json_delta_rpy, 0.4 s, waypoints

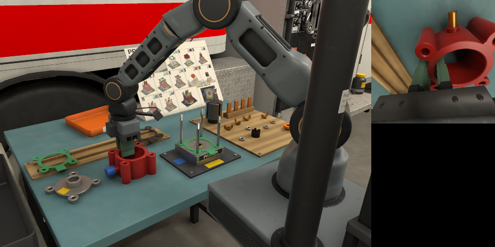R 454 296 44, 1 0 -100, -100 -10 -1, 15. Base. Camera -316 539 466, 80 -46 -39, -49 -87 1

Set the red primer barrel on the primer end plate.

{"arm": {"position": {"x": -6.8, "y": -80.5, "z": 120.4}, "rotation": {"roll": 0.0, "pitch": 0.3, "yaw": 0.6}, "grip": 0.00}}
